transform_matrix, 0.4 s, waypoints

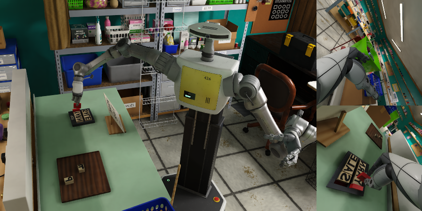R 174 -802 103, 10 -21 -97, 81 59 -4, 1, tips 17 39 134, 17 64 135, 7 49 68, -12 46 60. L 484 437 469, 74 -67 12, -67 -70 24, 104, tips 9 10 133, 25 -112 135, 6 -113 135, -11 -113 131. Base. Camera 1507 389 1199, -77 -35 -53, -44 90 6
right matrix: -0.583 0.806 0.101 0.174 0.780 0.591 -0.209 -0.802 -0.228 -0.043 -0.973 0.103; gripper: 0.001; thumb: 0.017 0.039 0.134; index: 0.017 0.064 0.135; middle: 0.007 0.049 0.068; ring: -0.012 0.046 0.060
left matrix: 0.078 -0.672 0.736 0.484 0.258 -0.700 -0.666 0.437 0.963 0.242 0.118 0.469; gripper: 0.104; thumb: 0.009 0.010 0.133; index: 0.025 -0.112 0.135; middle: 0.006 -0.113 0.135; ring: -0.011 -0.113 0.131
base: 0.000 0.000 0.000

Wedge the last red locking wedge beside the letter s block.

right matrix: -0.738 0.666 0.113 0.120 0.663 0.746 -0.067 -0.794 -0.129 0.026 -0.991 0.084; gripper: 0.000; thumb: 0.017 0.057 0.128; index: 0.020 0.046 0.128
left matrix: 0.078 -0.672 0.737 0.484 0.259 -0.700 -0.666 0.437 0.963 0.243 0.119 0.468
